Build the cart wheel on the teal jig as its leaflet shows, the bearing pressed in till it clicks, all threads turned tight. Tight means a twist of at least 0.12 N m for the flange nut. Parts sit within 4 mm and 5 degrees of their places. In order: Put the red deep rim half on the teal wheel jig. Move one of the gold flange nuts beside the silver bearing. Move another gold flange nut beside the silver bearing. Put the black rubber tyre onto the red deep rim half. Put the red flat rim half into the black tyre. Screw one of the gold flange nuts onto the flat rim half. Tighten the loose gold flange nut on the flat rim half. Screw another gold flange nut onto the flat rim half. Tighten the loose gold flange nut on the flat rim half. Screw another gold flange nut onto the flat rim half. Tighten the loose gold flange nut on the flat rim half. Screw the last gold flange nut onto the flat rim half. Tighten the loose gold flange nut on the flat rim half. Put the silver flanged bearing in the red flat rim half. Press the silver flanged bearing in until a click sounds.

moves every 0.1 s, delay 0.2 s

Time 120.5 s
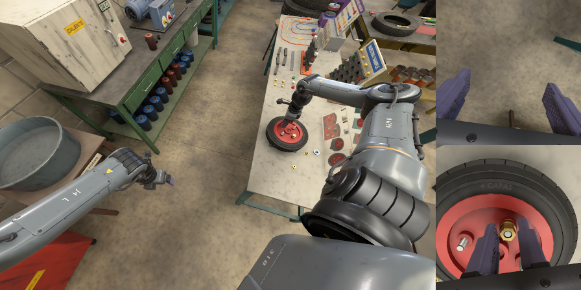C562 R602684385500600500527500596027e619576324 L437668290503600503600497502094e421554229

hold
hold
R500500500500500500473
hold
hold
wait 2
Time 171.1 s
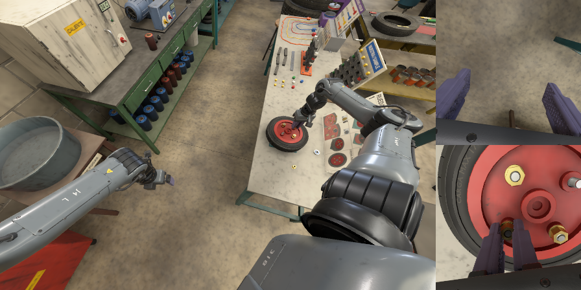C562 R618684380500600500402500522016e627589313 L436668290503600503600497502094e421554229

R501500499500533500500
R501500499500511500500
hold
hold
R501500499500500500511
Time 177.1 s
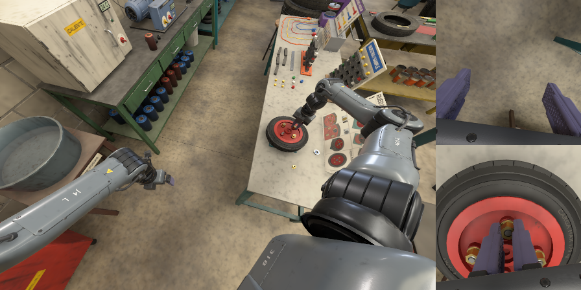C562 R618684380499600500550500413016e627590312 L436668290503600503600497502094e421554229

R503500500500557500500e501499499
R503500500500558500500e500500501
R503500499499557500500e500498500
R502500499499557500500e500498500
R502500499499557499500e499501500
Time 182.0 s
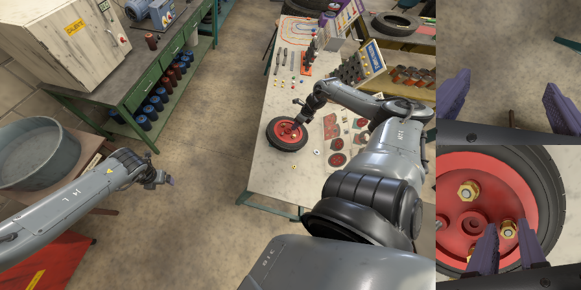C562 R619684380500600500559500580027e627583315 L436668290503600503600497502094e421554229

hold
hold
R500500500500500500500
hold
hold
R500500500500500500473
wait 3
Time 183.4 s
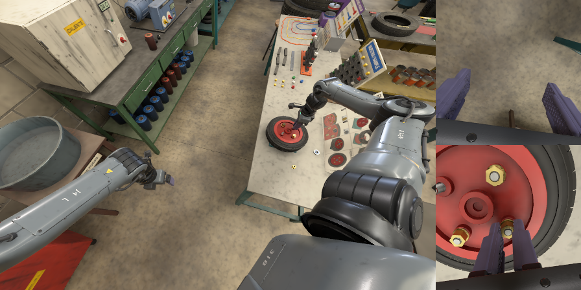C562 R619684380500600500538500593016e627582315 L437668290503600503600497502094e421554229

R500500501500557500500
R500500501500557500500
R500500501500557500500
R501500501500558500500e500507496
R501500501500558500500e500501499
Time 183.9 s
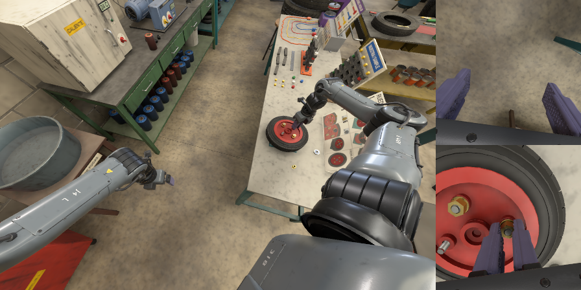C562 R618684380500600500599500514016e627589313 L436668290503600503600497502094e421554229

R501500501500557500500e500500500
R502500501500557500500e500501500
R502500501500558500500e500499500
R502500501500558499500e500499500
R503500501500557499500e500500500
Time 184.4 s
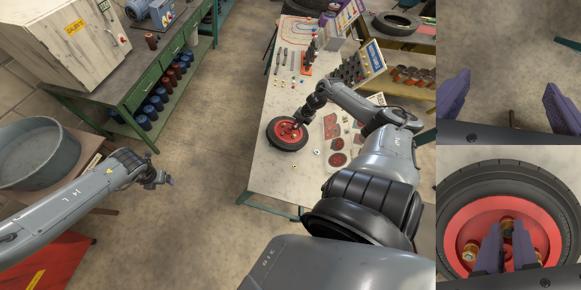C562 R618684380499600500557500418016e627589313 L436668290503600503600497502094e421554229

R503500500500558499500e500500500
R503500500500558499500e500498501
R503500500499558500500e500498499
R503500499499557500500e500501499
R503500499499557499500e499501501
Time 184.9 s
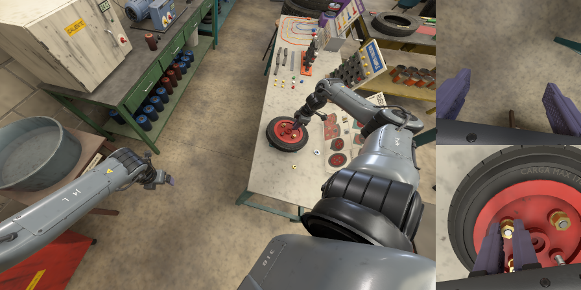C562 R618685380499600500452500412016e627590312 L436668290503600503600497502094e422554229

R503500498499558499500e500500499
R502500498499558500500e500500500
R502500498499557500500e500498500
R502500498499557500500e500499500
R501500498499548500500e500498501
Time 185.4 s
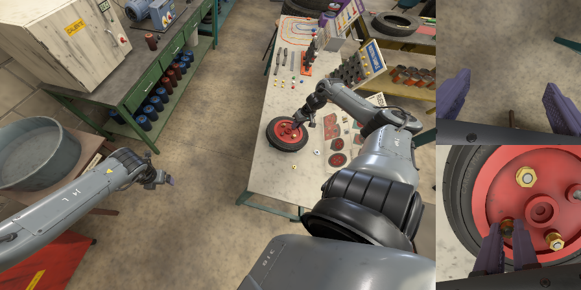C562 R618684380500600501400500502016e627590312 L437668290503600503600497502094e421554229

R501500498499525500500
R501500499500508500500
hold
hold
R501500500500501500512
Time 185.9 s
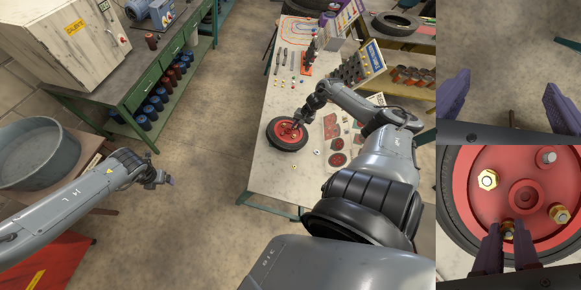C562 R618684380499600500410499544018e627590312 L436668290503600503600497502094e421554229

hold
hold
hold
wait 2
R500498500
R500494500
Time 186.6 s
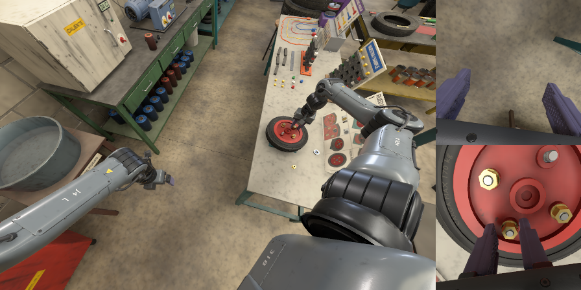C562 R618684380500600500410500544030e627590312 L436668290503600503600497502094e421554229

R500489498500496500500
R499485495500489500500
R499486490500478500500
R498490483500465499500
R497494479500456499500
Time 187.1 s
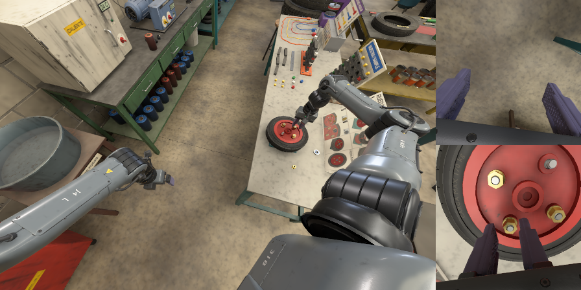C562 R618678378499600501404499528030e630589309 L437668290503600503600497502094e421554229

R498497478499452500500
R498497478499450500500e511496485
R497496478500450500500e512494483
R497498477500450500500
R497500477500450500500
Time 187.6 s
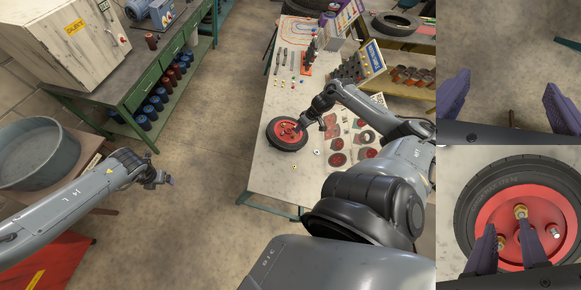C562 R617676366500600500419500441030e637588299 L437668290503600503600497502094e421554229

R498502478500450500500e508503482
R498506478499450500500e506507482
R497509478499450500500e506503484
R497509478500450500500e507500483
R498509478500450500500e506503482
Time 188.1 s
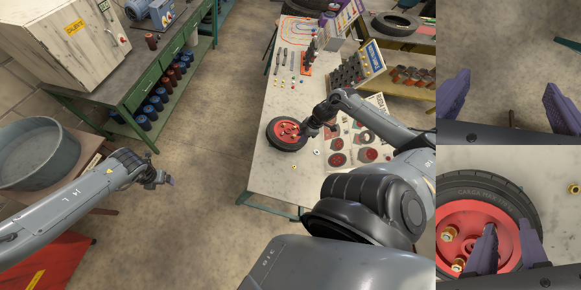C562 R615678353500600500502500400030e642589289 L436668290503600503600497502094e421554229

R498510477500449500500e504507482
R497510477500450501500e504508480
R497509478500450501500e503508480
R498510478500450500500e503507480
R497510478500450500500e502507481
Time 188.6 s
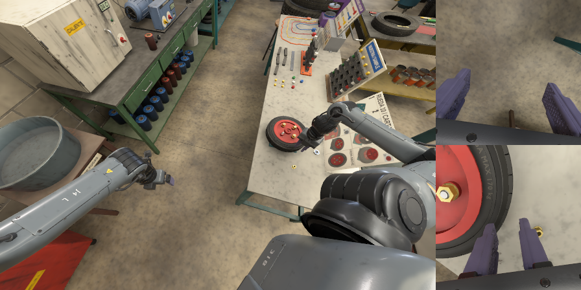C562 R614683341500600500583500445030e644592279 L437668290503600503600497502094e421554229

R497509477500450500500e502507480
R498509477500450500500e501507480
R498510478500450500500e500508480
R497509480500452500500e500507480
R498508483500460500500e500505483
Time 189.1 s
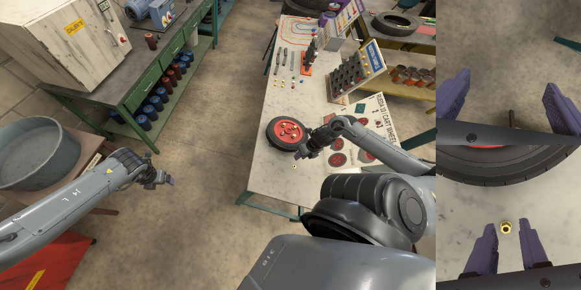C562 R613688328500600500593500537030e645596268 L437668290503600503600497502094e421554229

R499505487500472500500e500503488
R499503493500484500500e500502493
R500501497500493500500e500501497
R500500500
hold
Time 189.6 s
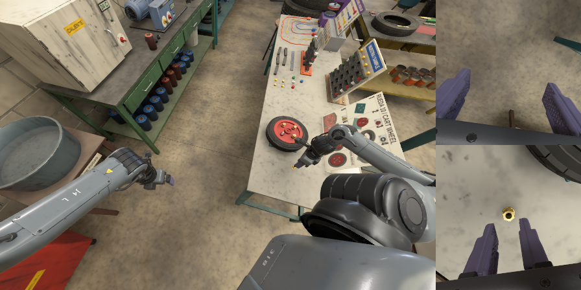C562 R612691323500600500566500575030e645598262 L436668290503600503600497502094e421554229

hold
R500502500500506500500
R500504500500514500500
R500507500500526500500
R500510500500537500500
R499512500500543501500
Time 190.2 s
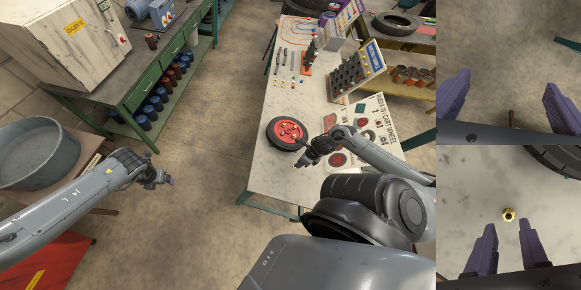C562 R612692323500600500577500564030e644600261 L437668290503600503600497502094e421554229

R499513500500544500500
R500514501500538500500e490519495
R500514501500529500500
R499513500500516500500
R500512500500506500500
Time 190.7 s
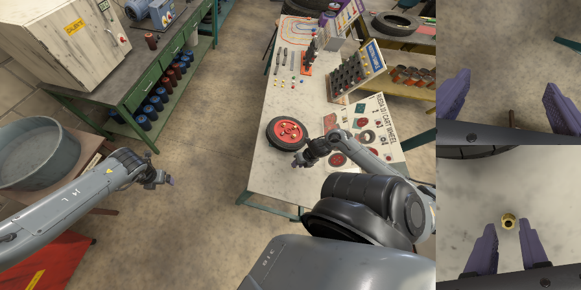C562 R612699323500600500600500494030e639609259 L436668290503600503600497502094e421554229

R500508500
R500504500
hold
hold
R500500500
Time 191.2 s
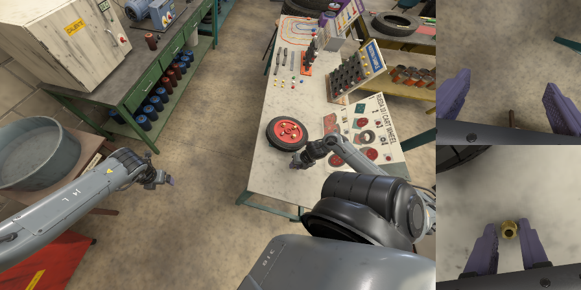C562 R612704323500600500599500484030e638612259 L437668290503600503600497502094e421554229

hold
R500500500500500500470
hold
hold
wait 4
R500497500
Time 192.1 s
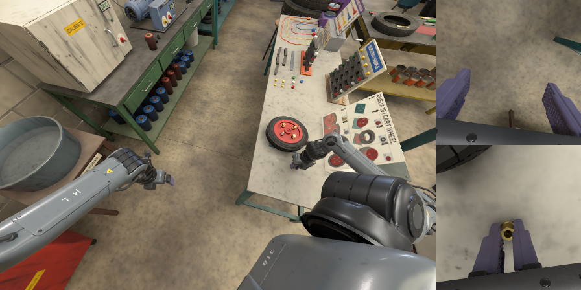C562 R612704323500600500599500484016e638612259 L437668290503600503600497502094e421554229

R500492501500499500500
R499485506500495500500
R497478512500489500500
R494472521500480500500e511475529
R491469528500473500500e510470539
R490469533500469500500
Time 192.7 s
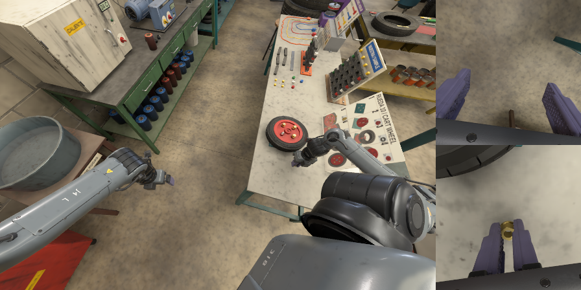C562 R611696327499600500600501497016e642605266 L436668290503600503600497502094e421554229

R489471535500466500500
R488475538500462500500
R488479541500460500500
R488487543500460500500
R488494541500461500500
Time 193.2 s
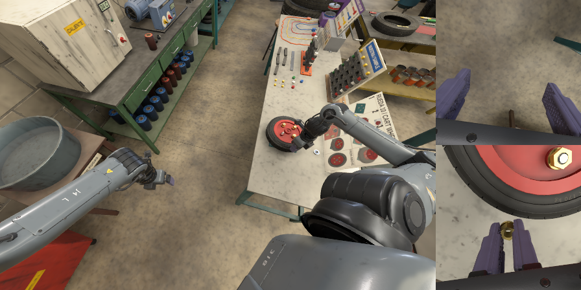C562 R605680346500600500581500559016e641593288 L437668290503600503600497502094e421554229

R488500538500463500500e483487538
R490504533500467500500
R493504525501476500500
R496503515501485500500
R498502506500493500500
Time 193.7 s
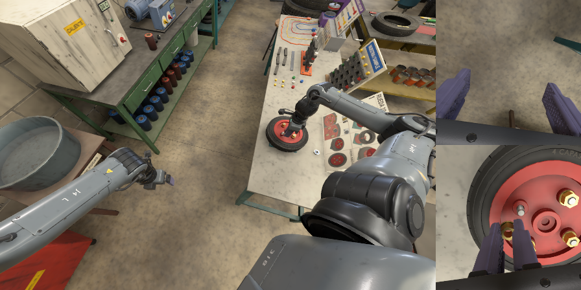C562 R599679367500600499526501597016e632585308 L436668290503600503600497502094e421554229

R499500502500498500500
hold
hold
R500502499
R500503500
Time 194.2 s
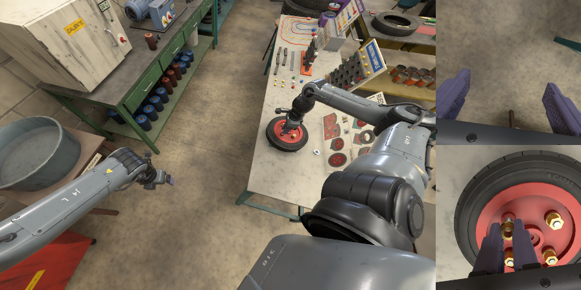C562 R598679369500600500516500599016e631584310 L437668290503600503600497502094e421554229

R500504500
R501505500e499504500
R500506500e499507499
R500507500e499506499
R500505500
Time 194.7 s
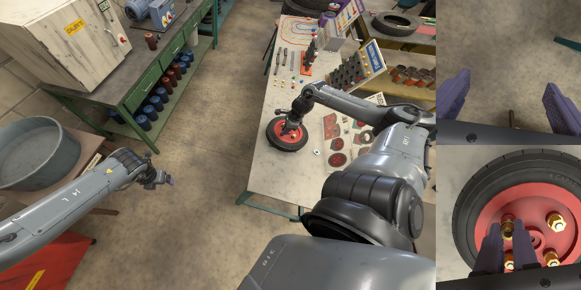C562 R598682369500600500516500599016e630585310 L437668290503600503600497502094e421554229

R500503500
hold
hold
R500501500500524500500
R500501500500548500500
R500501500500557500500
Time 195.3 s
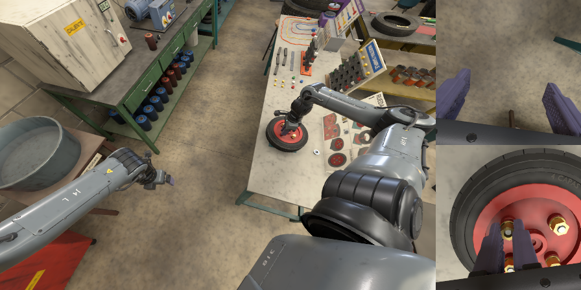C562 R598683369500600500521500598016e630587310 L437668290503600503600497502094e421554229

R500501500500558500500e500504498
R501501500500558500500
R501501500500557500500e501499499
R501501500500557500500e501496501
R501501500500557500500e501498500
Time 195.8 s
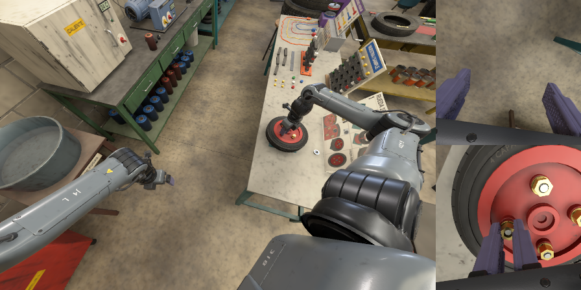C562 R598684369500600500596500528016e630590309 L436668290503600503600497502094e421554229

R501501500500557500500
R501501500500557500500e500501499
R501501500500557500500
R501501499500557500500e500499501
R501501499500557500500
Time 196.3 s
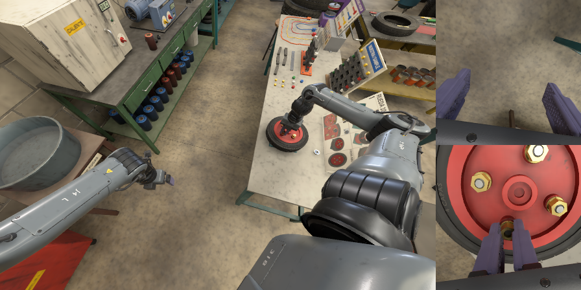C562 R598683369499600500569500428016e630590308 L436668290503600503600497502094e421554229

R501501499500557500500e500499501
R501501499500557500500e500495502
R501501499500557500500e500498501
R501501499499557500500e500500500
R500501499499557500500e500499500
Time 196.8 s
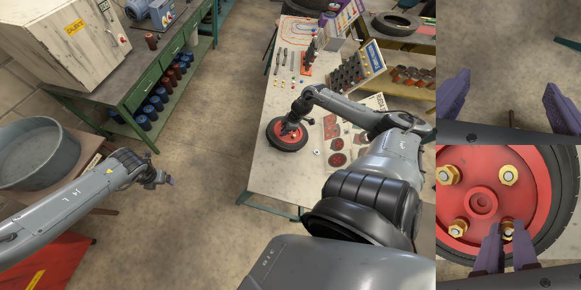C562 R598684369500600501468501405016e630589309 L436668291503600503600497502094e421554229

R500501499500557500500e500500500
R500500499500557500500e500500500
R500500499500557500500e500500500
R500500499500557500500e500500500
R500500499500557501500
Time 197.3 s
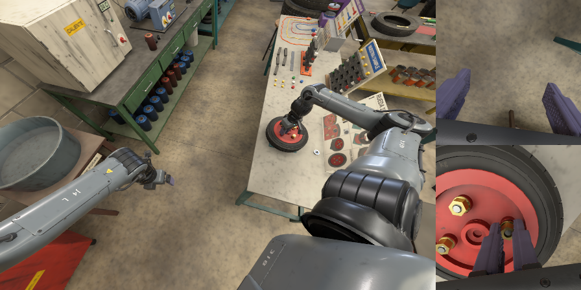C562 R598684369500600501401501485016e630589309 L437668290503600503600497502094e421554229

R500500499500554501500
R500500499500533500500
R500500500500511500500
hold
hold
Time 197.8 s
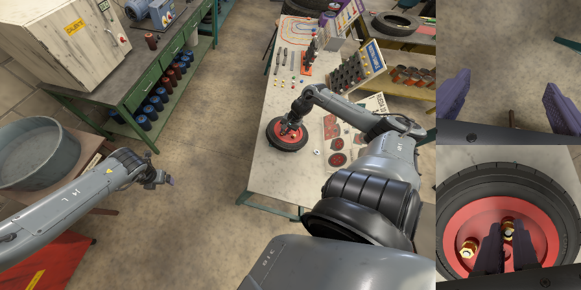C562 R598683369500600500423500563016e630593308 L437668290503600503600497502094e421554229

R500500500500500500511
hold
hold
hold
hold
hold
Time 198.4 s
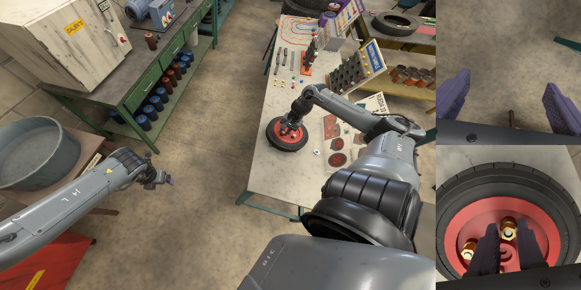C562 R598684369500600500423500564027e630593308 L437668290503600503600497502094e421554229

R499500500500487500500e500493503
R500500500500463500500
R500500500500448500500
R500500499500444500500
R500500500500443500500
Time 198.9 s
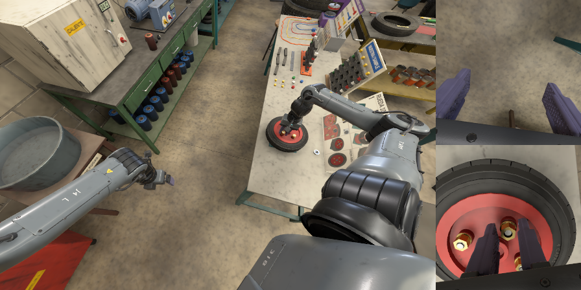C562 R598684369500600500402500522027e630589309 L437668290503600503600497502094e421554229

R500500500500443500500
R500500500500443500500
R500500500500443500500e499497503
R500500500500443500500e500503499
R500500500500443500500
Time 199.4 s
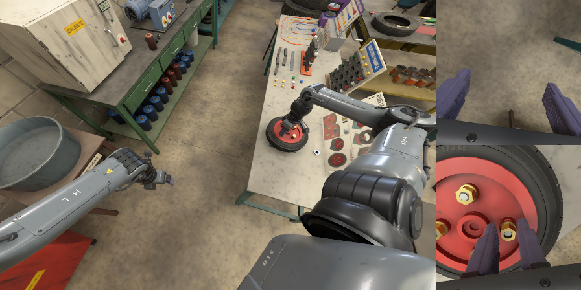C562 R598684369500600500436500423027e630585310 L437668290503600503600497502094e421554229

R501500500500443499500e500500500
R501500500500443499500
R500500500500444500500e500502499
R500500500500443500500
R500500500500443500500e501500498
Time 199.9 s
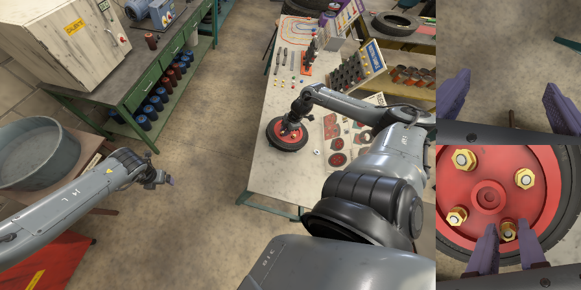C562 R598683369500600500538500408027e630585310 L437667290503600503600497502094e421554229

R500500500500443500500
R500500500500443500500e500503499
R500500500500443500500
R500500500500443500500e500503499
R500500500500443500500
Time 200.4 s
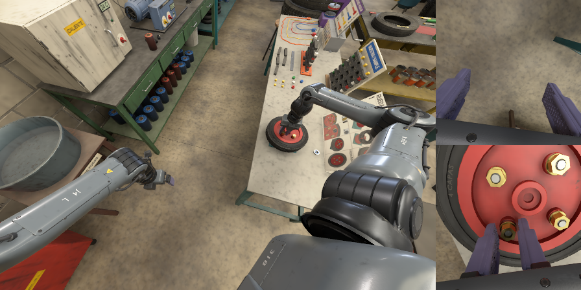C562 R598684369500600500600500491027e630585311 L436668290503600503600497502094e421554229

R500500500500443500500e500500500
R501500500500443500500
R500500500500443500500e501501498
R500500500500443500500
R500500499500456500500
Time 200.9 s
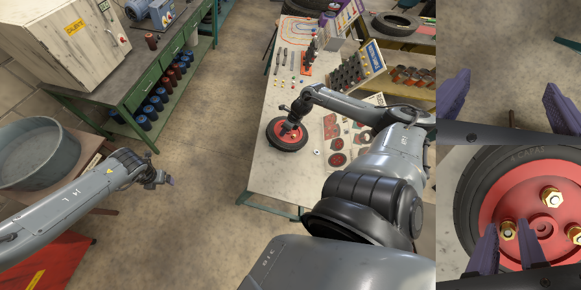C562 R598684369500600500553500585027e630586310 L437668290503600503600497502094e421554229

R500500500500479500500
hold
hold
hold
R500500500500500500473
hold
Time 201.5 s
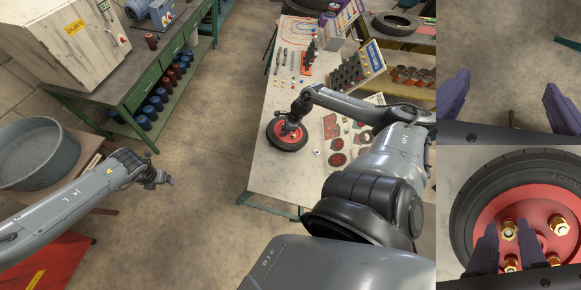C562 R598684369500600500516500599027e630584311 L437668290503600503600497502094e421554229

hold
hold
hold
hold
R500500500500513500500
R500500500500536500500
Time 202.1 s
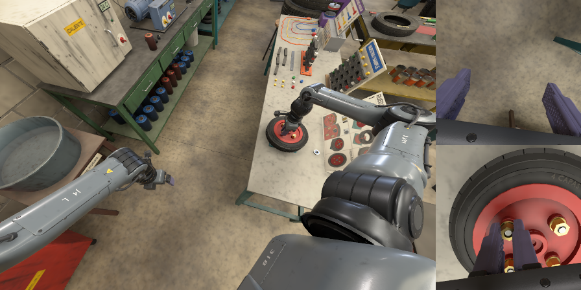C562 R598684369500600500516500599016e630584311 L437668290503600503600497502094e421554229

R500500500500552500500
R500500500500557500500
R500500500500557500500e500510496
R500500500500557500500e500506497
R500500500500557500500e501499499
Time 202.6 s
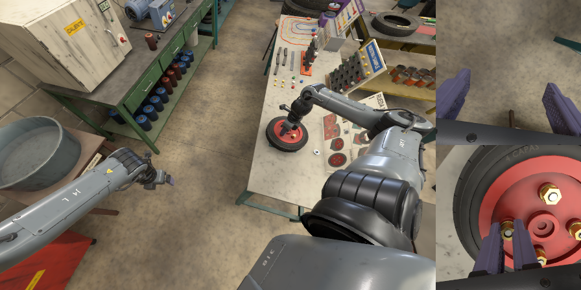C562 R598684369500600500588500548016e630589309 L436668290503600503600497502094e421554229

R500500500500557500500
R500500500500557500500e501498499
R500500500500557500500
R501500500500557500500e500499500
R500500500500557500500e500500500
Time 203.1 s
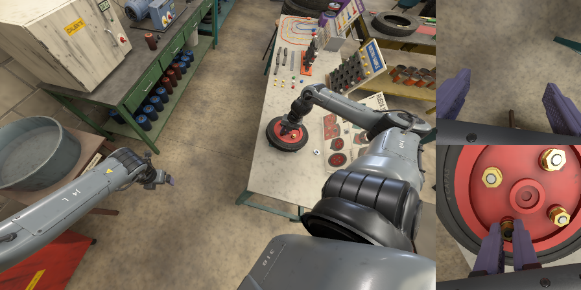C562 R598684369500600500583500444016e630590309 L436668290503600503600497502094e421554229

R501500500500557500500e501498500
R501500500500557500500
R501500500500557500500e500499500
R501500500500557500500
R501500500500557500500e500498501
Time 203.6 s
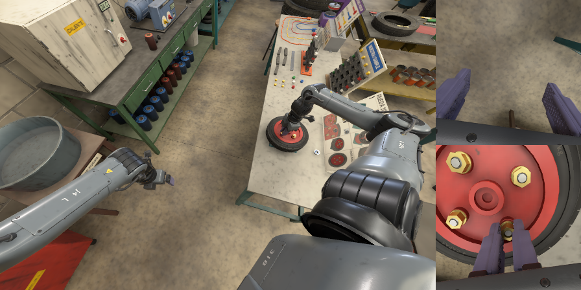C562 R598684369500600500489500401016e630589309 L437667290503600503600497502094e421554229

R501500500500557500500
R501500499500557500500e500497502
R501500499500557500500
R501500499499557500500e500499500
R500500500500557500500e499500501
